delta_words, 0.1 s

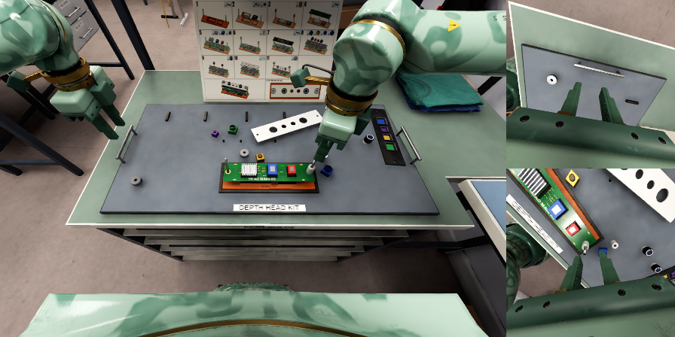R 147 329 254, 0 100 1, 39 -1 92, 30. L -327 341 326, -1 100 0, 0 0 100, 33. Base. Head 0 58. Camera 453, 0 85 53, 100 0 0

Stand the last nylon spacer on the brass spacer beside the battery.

R right 26 down 23 away 29 cw 10 open 1 L left 31 down 2 tipaway 0 B500500500 E500499
